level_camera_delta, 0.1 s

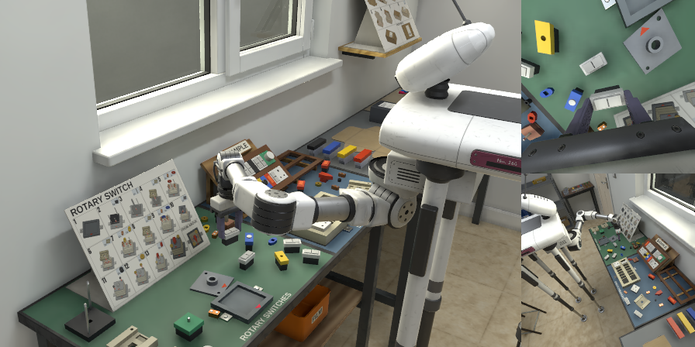R -68 866 1458, 1 100 0, -74 1 -67, 54. Base. Camera 971, 1 42 91, 100 -3 0

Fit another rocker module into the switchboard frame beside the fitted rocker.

R528470525500517500490 B500500500
